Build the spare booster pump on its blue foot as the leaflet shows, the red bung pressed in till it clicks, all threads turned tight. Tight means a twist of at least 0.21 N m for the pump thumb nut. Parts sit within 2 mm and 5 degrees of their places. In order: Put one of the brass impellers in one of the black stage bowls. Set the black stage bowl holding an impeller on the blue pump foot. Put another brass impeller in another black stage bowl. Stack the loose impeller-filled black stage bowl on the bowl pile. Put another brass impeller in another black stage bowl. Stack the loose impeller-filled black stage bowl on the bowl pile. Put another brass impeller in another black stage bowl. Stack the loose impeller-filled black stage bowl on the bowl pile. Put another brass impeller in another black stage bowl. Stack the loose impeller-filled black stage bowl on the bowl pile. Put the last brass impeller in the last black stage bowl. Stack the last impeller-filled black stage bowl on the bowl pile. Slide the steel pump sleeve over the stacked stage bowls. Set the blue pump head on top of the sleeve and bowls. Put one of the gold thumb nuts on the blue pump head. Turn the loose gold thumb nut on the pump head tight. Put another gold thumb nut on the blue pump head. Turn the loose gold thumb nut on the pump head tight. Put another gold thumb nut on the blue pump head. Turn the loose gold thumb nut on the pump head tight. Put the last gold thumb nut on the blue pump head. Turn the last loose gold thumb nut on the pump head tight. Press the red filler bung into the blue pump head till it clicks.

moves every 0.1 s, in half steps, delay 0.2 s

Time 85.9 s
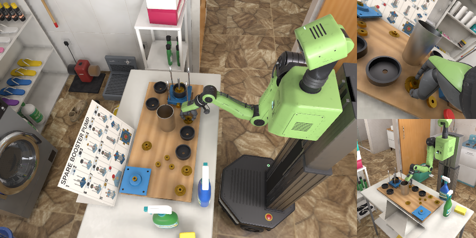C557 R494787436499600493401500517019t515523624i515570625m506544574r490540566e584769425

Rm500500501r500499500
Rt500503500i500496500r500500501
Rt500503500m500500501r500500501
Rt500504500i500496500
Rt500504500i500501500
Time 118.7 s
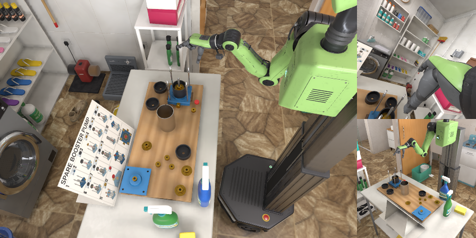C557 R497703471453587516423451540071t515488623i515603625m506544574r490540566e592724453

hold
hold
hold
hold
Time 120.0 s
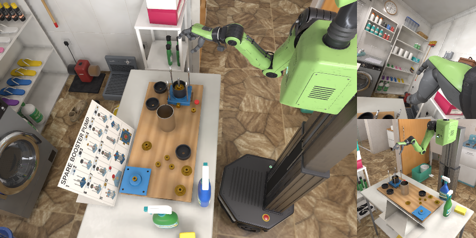C557 R496690475436576513437439548043t515508624i515589625m506544574r490540566e597719462

R504434500485492532500t499500500i500497500
R506434495485490532500t500504499i501493499m500500498r500500498
R507434487484486530500t500502500i500497500m500499500r500499500
R509436482485484528500i500496500m500499500r500499500
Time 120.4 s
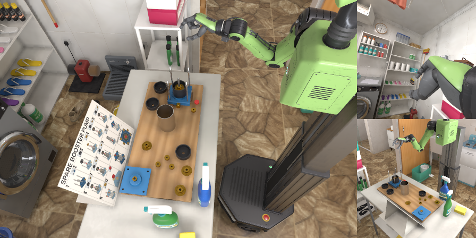C557 R495675476419558504452430553023t515521624i515574625m506544574r490540566e602714473

R511438477484480526500i499499500m500500501r500500501
R511440474483478524500t500503500i500497500
R514446470484478522500t501508499i501492499m500501498r500501498
R513452469487478518500t499500500i500500501m500501500r500500501
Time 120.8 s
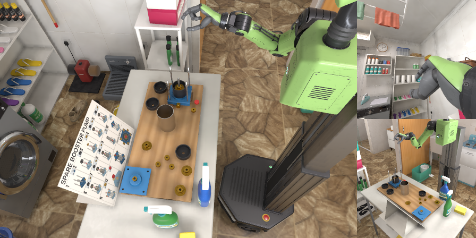C557 R497661472409539488461427556020t515522624i515571625m506543574r490540566e606706483

R511464474488480513500t500498500i500502500m500500501r500500501
R509476482493486508500i499504500
R504490489496494504500
R500496496t500499500
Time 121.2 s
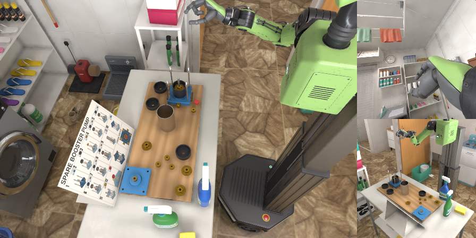C557 R500651465408525470461428558017t515525624i516569626m506544574r490540566e610699491

hold
hold
hold
B500500503
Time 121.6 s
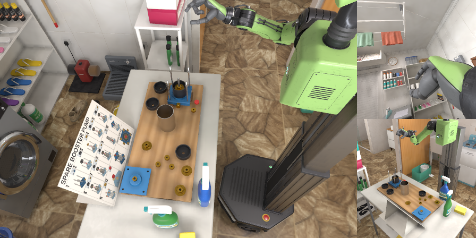C557 R501649464408522467461428558019t515523624i515570625m506543575r490540566e610699491

B500500508
B500500515
B500500522
B500500528
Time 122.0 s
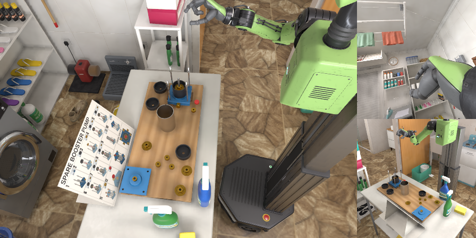C557 R500649463409522465461428558019t515523624i515570625m506543575r490540566e609699491

B500500534
R499500498500498500500 B500500540
B500500545
B500500550
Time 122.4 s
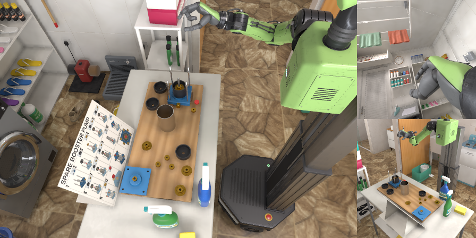C557 R493649452412522457456428554019t515523624i515570625m506543575r490540566e600699491

B500500555
B500500560
R501500497 B500500564
B500500568
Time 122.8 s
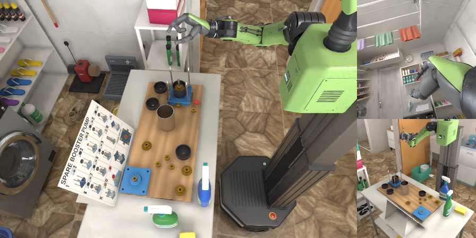C557 R484649434420522444448428546019t515523624i515570625m506543575r490540566e585698488

B500500572
B500500576
B500500579
B500500581
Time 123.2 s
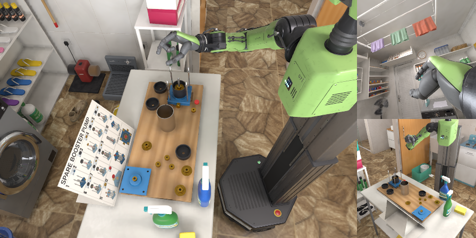C557 R476649403436522427438428532019t515523624i515570625m506543575r490540566e558698479

B500500583
B500500584
B500500586
B500500586
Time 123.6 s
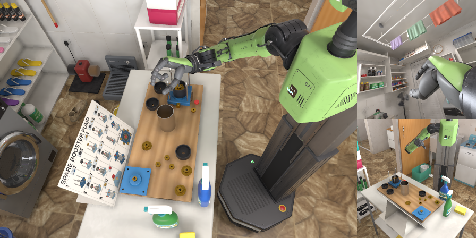C557 R475649369456522413432428516019t515523624i515570625m506543575r490540566e537698463

B500500586
B500500586
B500500586
B500500584
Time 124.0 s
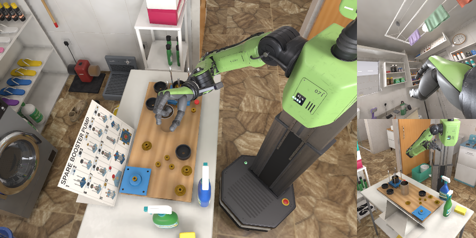C557 R482649339477522405430428500019t515523624i515570625m506543575r490540566e523698448

B500500583
B500500580
B500500578
B500500574
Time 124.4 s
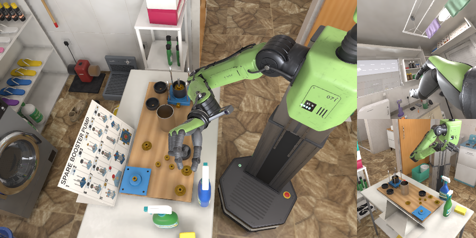C557 R499649306504522403433428481019t515523624i515570625m506543575r490540566e507698418

B500500571
B500500567
R500500500 B500500564
B500500559
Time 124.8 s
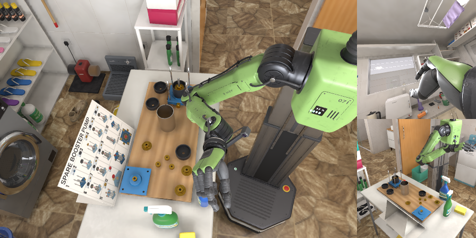C557 R518649284525522406438428467019t515523624i515570625m506543575r490540566e502698395

B500500554
B500500548
B500500543
B500500538
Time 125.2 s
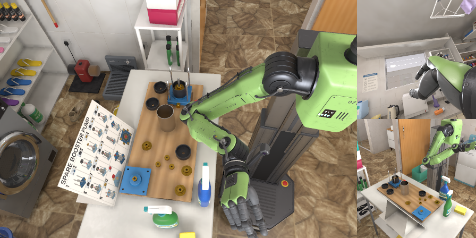C557 R536649270540522411445428457019t515523624i515570625m506543575r490540566e501698377

B500500532
B500500525
B500500519
B500500513
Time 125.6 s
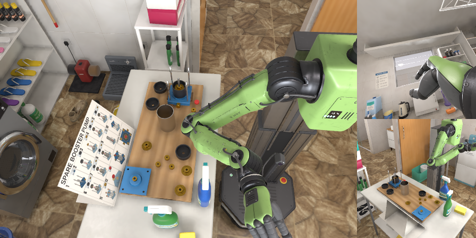C557 R546649264548522415449428452019t515523624i515570625m506543575r490540566e502698369

B500500507
hold
hold
hold
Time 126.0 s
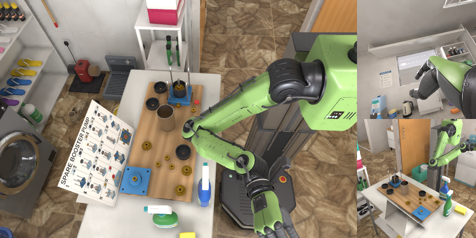C557 R550649262550522417450428451019t515523624i515570625m506543575r490540566e503698364

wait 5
B500500504
B500500513
B500500523
B500500522
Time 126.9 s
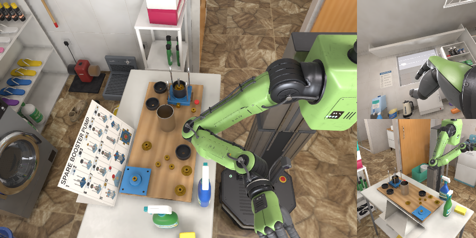C557 R552649261552522417451428450019t515523624i515570625m506543575r490540566e503698363

hold
hold
hold
hold
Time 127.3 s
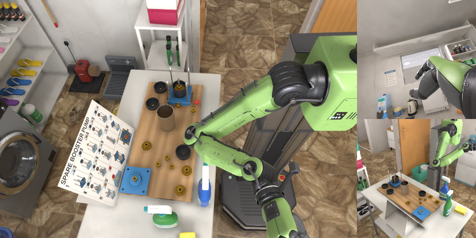C557 R557649258555523420453428448019t515523624i515570625m506543575r490540566e504698358

hold
hold
hold
hold
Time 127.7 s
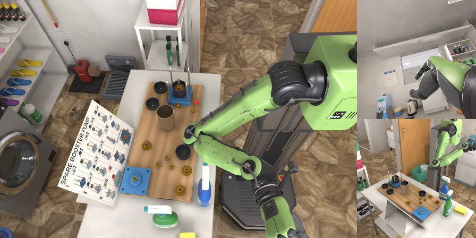C557 R557649259555522419453428448019t515523624i515570625m506543575r490540566e504698358

hold
hold
hold
hold
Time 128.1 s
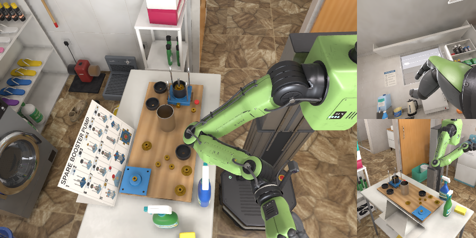C557 R557649259555522419453428448019t515523624i515570625m506543575r490540566e504698358

hold
R499502498
R494514492502498504500
R486530485505496509500
R473554478507490514500
R460572473510486520500
R448584477511484521500
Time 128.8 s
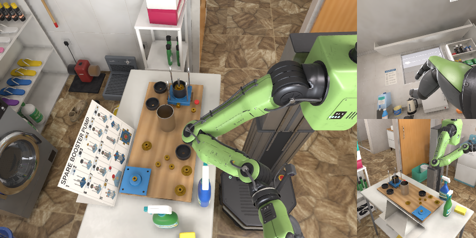C557 R555652257555525420456428447019t515523624i515570625m506543575r490540566e502696360

R444588486514482522500
R437588496515480521500
R434584507515480521500
R429578516517478520500
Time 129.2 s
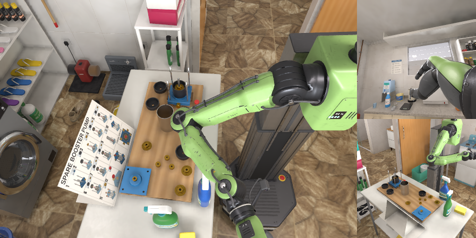C557 R544673253560542432477427435019t515523624i515570625m506543575r490540566e490680368

R427572524519476520500
R424564532521476519500
R422556540521478514500
R421554547519480511500
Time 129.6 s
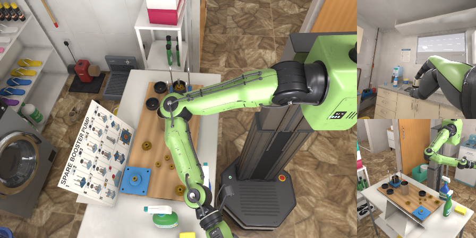C557 R530688257562557446496433426019t515523624i515570625m506543575r490540566e485668370

R421552551516482505500
R423548557514486502500
R426548562513490498500
R430546569509492495500
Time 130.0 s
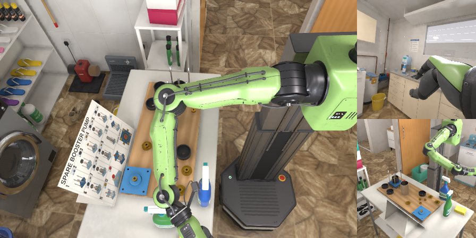C557 R513701267564568464513444418019t515523624i515570625m506543575r490540566e482656369

R433542576509492495500
R436536582509492495500
R440530584511492495500
R444526589510494493500
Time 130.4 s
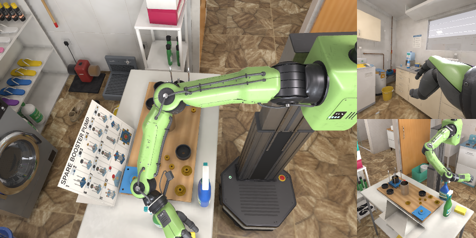C557 R495711284568568474518451415019t515523624i515570625m506543575r490540566e483657372

R448520592508494494500
R455518597507494496500
R463522599508492498500
R478534599505492502500
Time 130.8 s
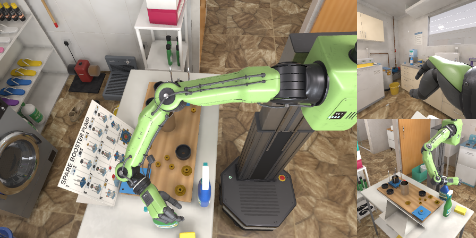C557 R483716303572567482520455413019t515523624i515570625m506543575r490540566e483658375

R493548593504492507500
R511562584501492515500
R526574574498492519500
R537576569496490522500
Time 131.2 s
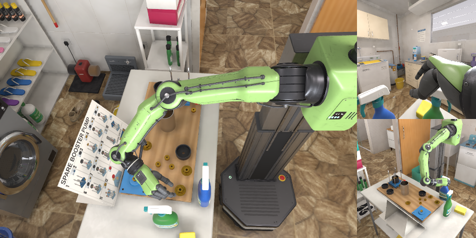C557 R478723321571569487525459412019t515523624i515570625m506543575r490540566e484660378

R541576567497490524500
R540578561498492528500
R537582555500496531500
R525580537503504532500
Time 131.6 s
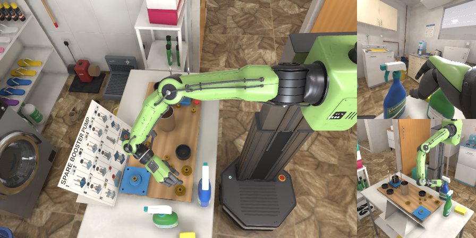C557 R484740337561579490537461415019t515523624i515570625m506543575r490540566e485661385

R513576516506512533500
R500568496507518532500
R491560482508522529500
R488554477507524528500
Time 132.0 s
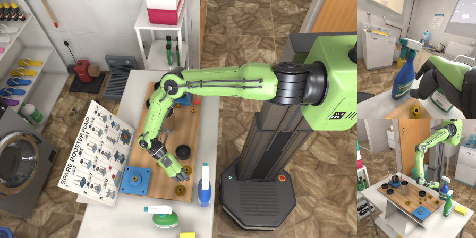C557 R489757345541591490542472414019t515523624i515570625m506543575r490540566e487662392

R486550478509526527500
R486544480509526527500
R486540485508524525500
R487532488508520521500
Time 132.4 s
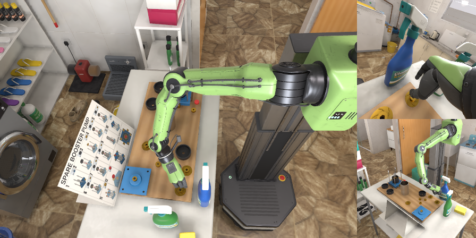C557 R486770341520598491531485406019t515523624i515570625m506543575r490540566e489665395

R491524491506516517500
R493514495504510512500
R497506499503506505500
hold
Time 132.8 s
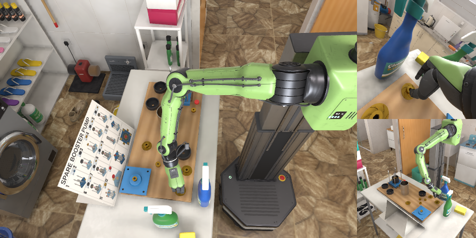C557 R483777339503600495518494402019t515523624i515570625m506543575r490540566e491668398

R502502499
hold
hold
hold
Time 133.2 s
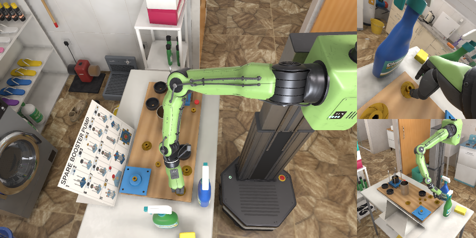C557 R482778339501600496515496401019t515523624i515570625m506543575r490540566e492669398

R499504498500504500500
R497510499500512500500
R498518501500520500500
R498524501500524500500
R500528500500528500500
